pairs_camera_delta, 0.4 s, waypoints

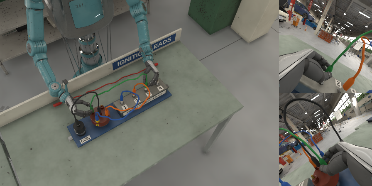R -265 82 1427, 96 11 26, 5 84 -53, 16, tips 14 34 124, 21 65 125, 4 65 126. L 43 -58 1535, -45 88 -17, -89 -41 20, 14, tips 15 -33 124, 23 -63 127, 5 -62 125. Base. Camera 1390, 2 -54 -84

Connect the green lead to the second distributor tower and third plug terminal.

R: position x=+0 y=+0 z=+1 rotation rx=-0.6 ry=-0.1 rz=+0.0 grip=+1 thumb thumb_x=+1 thumb_y=-1 thumb_z=-1 index index_x=+0 index_y=+0 index_z=+0 middle middle_x=+0 middle_y=+0 middle_z=+0 | L: position x=+0 y=+1 z=+0 rotation rx=-0.4 ry=+0.1 rz=-0.1 grip=+9 thumb thumb_x=+0 thumb_y=+4 thumb_z=-1 index index_x=-1 index_y=-3 index_z=-1 middle middle_x=-1 middle_y=-5 middle_z=+0 | base forward=+0 left=-1 turn_left=+0.0
